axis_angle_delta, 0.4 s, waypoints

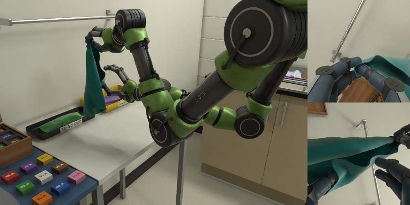R 706 12 260, 88 23 42, -41 -11 91, 55, tips 0 -36 146, 12 36 147, -12 35 147. L 729 56 406, 100 -1 -7, -7 -42 -90, 0, tips 0 4 145, 12 -4 146, -12 0 147. Base. Camera -16 733 549, 52 -77 -37, -82 -57 2

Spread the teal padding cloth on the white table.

right position: -1.1 -0.4 -0.2; gripper: 5.5; thumb: 0.0 0.0 0.0; index: 0.0 0.0 0.0; middle: 0.0 0.0 0.0
left position: 0.0 0.0 0.0; thumb: 0.0 -2.9 -2.0; index: 0.0 2.3 -1.4; middle: 0.0 2.4 -1.5
